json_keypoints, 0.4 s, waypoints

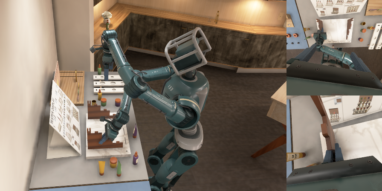R 474 212 61, 54 15 -83, 27 -96 0, 8. L 466 81 452, 0 0 -100, 0 -100 0, 110. Base. Camera 231 1291 1188, 2 -82 -58, -99 -10 10
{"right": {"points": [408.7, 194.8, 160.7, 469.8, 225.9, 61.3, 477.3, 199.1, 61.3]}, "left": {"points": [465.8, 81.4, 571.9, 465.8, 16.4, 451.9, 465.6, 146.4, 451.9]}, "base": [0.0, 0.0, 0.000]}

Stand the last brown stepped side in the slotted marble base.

{"right": {"points": [406.9, 193.3, 156.0, 470.4, 221.2, 57.6, 475.7, 201.9, 57.6]}, "left": {"points": [466.4, 81.8, 571.6, 466.3, 16.7, 451.6, 466.2, 146.7, 451.5]}, "base": [0.1, -0.2, 0.000]}
